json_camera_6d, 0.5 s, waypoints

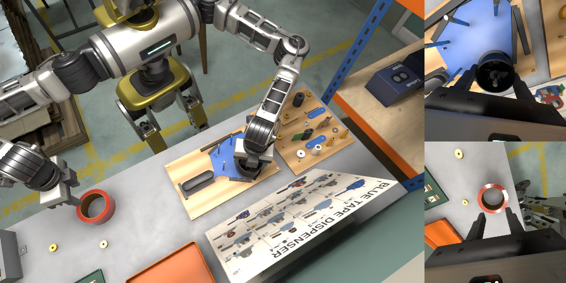R -371 140 679, 3 46 89, -36 -82 44, 44. L 121 71 812, 1 46 89, 99 14 -9, 74. Base. Camera 1659, -3 -46 -89
{"right": {"position": [-0.371, 0.140, 0.679], "rotation": [-0.933, 0.332, -0.137, -0.358, -0.823, 0.441], "gripper": 0.044}, "left": {"position": [0.121, 0.071, 0.812], "rotation": [0.165, -0.876, 0.454, 0.986, 0.140, -0.089], "gripper": 0.074}, "base": [0.000, 0.000, 0.000]}

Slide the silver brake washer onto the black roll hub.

{"right": {"position": [-0.371, 0.140, 0.679], "rotation": [-0.933, 0.332, -0.137, -0.358, -0.823, 0.440], "gripper": 0.044}, "left": {"position": [0.121, 0.068, 0.807], "rotation": [0.165, -0.876, 0.453, 0.986, 0.144, -0.081], "gripper": 0.089}, "base": [0.000, 0.000, 0.000]}
